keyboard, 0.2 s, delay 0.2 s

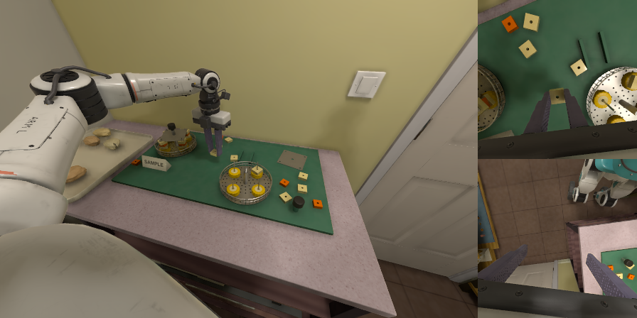R 428 169 39, 0 100 0, -85 0 52, 128. L -95 376 516, 0 100 1, 89 1 -45, 29. Base. Head 32 39. Camera 432, 0 63 78, 100 0 0

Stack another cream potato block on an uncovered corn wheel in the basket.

L> d19 r15 s42 e5 x4
